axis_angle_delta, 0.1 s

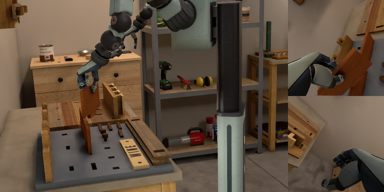R 467 -350 274, 1 0 -100, 98 18 1, 50, tips 13 8 105, 18 71 106, 3 71 105, -10 72 102. L 336 481 225, 0 0 -100, -100 -2 0, 7, tips 13 -29 104, 20 -49 105, 5 -49 105, -8 -36 47. Base. Camera -289 1819 540, 29 -93 -23, -96 -29 -5

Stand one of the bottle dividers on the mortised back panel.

right position: 0.0 0.0 0.0; rotation: 0.88 0.47 0.06 0.1; thumb: 0.0 0.0 0.0; index: 0.0 0.0 0.0; middle: 0.0 -0.1 0.0
left position: 2.0 -4.7 0.0; rotation: 0.02 -0.03 -1.00 7.3; gripper: 0.0; thumb: 0.1 -1.4 -0.5; index: -0.1 0.9 -0.3; middle: -0.1 0.7 -0.3; ring: 0.0 0.0 0.0
base: 0.0 0.0 0.0
